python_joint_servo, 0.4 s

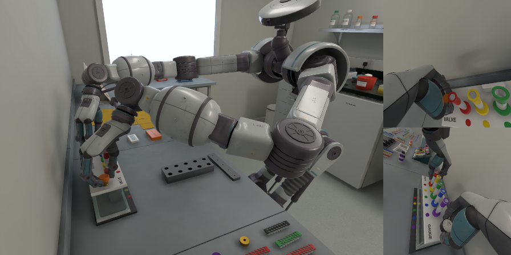R joints 114 -3 -79 32 103 -64 -43, 945 195 148, 0 1 -100, 29 96 1, 33, tips 21 31 153, 34 84 155, 9 84 154. L joints 95 51 -57 89 39 -92 70, 866 434 147, 1 1 -100, -73 -68 -1, 22, tips 22 -36 153, 34 -78 155, 9 -78 154. Torso joints 428. Base. Camera 704 1020 544, -15 -90 -40, -99 16 1
right.servo_j([1.997, -0.059, -1.384, 0.562, 1.805, -1.116, -0.752])
right.gripper.move(0.033)
right.move_thumb(0.021, 0.031, 0.153)
right.move_index(0.034, 0.084, 0.155)
right.move_middle(0.009, 0.084, 0.154)
left.servo_j([1.663, 0.893, -1.002, 1.549, 0.679, -1.607, 1.214])
left.gripper.move(0.022)
left.move_thumb(0.022, -0.036, 0.153)
left.move_index(0.034, -0.078, 0.155)
left.move_middle(0.009, -0.078, 0.154)
torso.move(0.428)
base.move(0.000, 0.000, 0.000)

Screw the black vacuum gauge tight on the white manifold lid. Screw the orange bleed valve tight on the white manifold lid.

right.servo_j([2.046, 0.064, -1.574, 0.884, 1.582, -0.905, -0.022])
right.gripper.move(0.017)
right.move_thumb(0.022, 0.044, 0.150)
right.move_index(0.033, 0.076, 0.153)
right.move_middle(0.008, 0.078, 0.152)
left.servo_j([1.644, 0.987, -1.000, 1.572, 0.867, -1.319, 0.817])
left.gripper.move(0.006)
left.move_thumb(0.023, -0.049, 0.150)
left.move_index(0.033, -0.070, 0.153)
left.move_middle(0.009, -0.073, 0.152)
